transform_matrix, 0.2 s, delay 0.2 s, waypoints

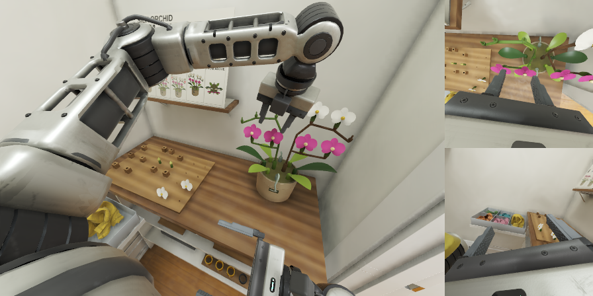R 201 125 179, -24 97 2, 89 21 42, 110. L 499 138 344, 36 24 -90, 6 -97 -23, 53. Base. Head 33 35. Camera 113 49 521, 68 45 -57, 55 -83 0
right matrix: -0.400 0.885 -0.238 0.201 -0.113 0.210 0.971 0.125 0.910 0.415 0.016 0.179; gripper: 0.110
left matrix: 0.930 0.062 0.363 0.499 -0.027 -0.972 0.235 0.138 0.367 -0.229 -0.902 0.344; gripper: 0.053
base: 0.000 0.000 0.000
head: 0.584 0.611

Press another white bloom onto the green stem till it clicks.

right matrix: -0.406 0.884 -0.231 0.201 -0.112 0.203 0.973 0.125 0.907 0.421 0.016 0.180
left matrix: 0.933 0.056 0.355 0.459 -0.034 -0.969 0.243 0.206 0.357 -0.239 -0.903 0.284; gripper: 0.055
head: 0.596 0.611
